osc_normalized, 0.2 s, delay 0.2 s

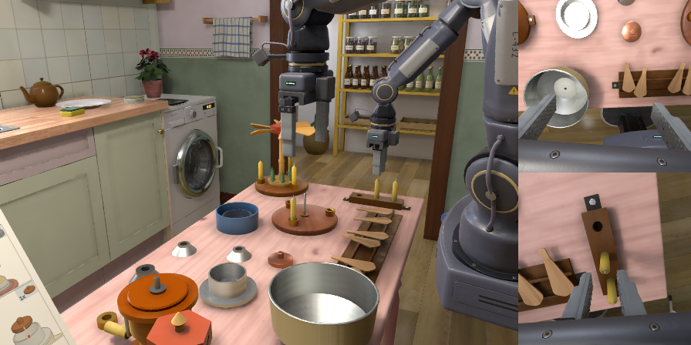R 410 -258 108, 0 0 -100, 0 -100 0, 28. L 382 250 300, 0 0 -100, 0 -100 0, 110. Base. Camera 41 907 482, 53 -79 -31, -83 -55 -1

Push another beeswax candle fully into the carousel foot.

[0.007, 0.000, -0.120, 0.000, 0.000, 0.000, 0.49, 0.000, 0.000, 0.000, 0.000, 0.000, 0.000, -1.00, 0.000, 0.000, 0.000]
